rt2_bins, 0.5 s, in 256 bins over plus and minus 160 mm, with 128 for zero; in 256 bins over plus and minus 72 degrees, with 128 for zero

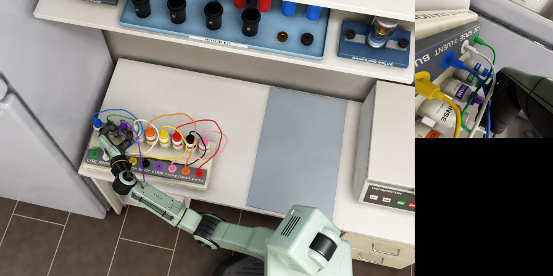R 578 609 906, 93 -28 -23, 29 96 1, 12, tips 22 36 129, 22 83 132, 8 52 90, -13 48 80. Base. Camera -177 210 2530, 41 4 -91, 6 -100 -2

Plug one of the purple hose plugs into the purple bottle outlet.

0 119 129 130 128 128 128 236 128 128 128 129 122 127 128 128 128 128 128 128 128 128 128
